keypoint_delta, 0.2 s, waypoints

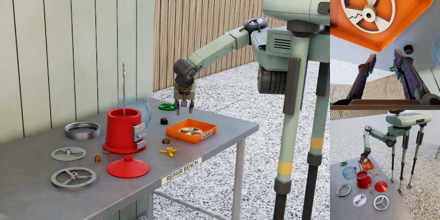R 93 552 1772, 4 82 57, -100 0 6, 42. Base. Camera 645, 1 30 95, 100 -2 0

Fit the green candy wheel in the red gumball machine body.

R504500560474500510475499487 B500500500
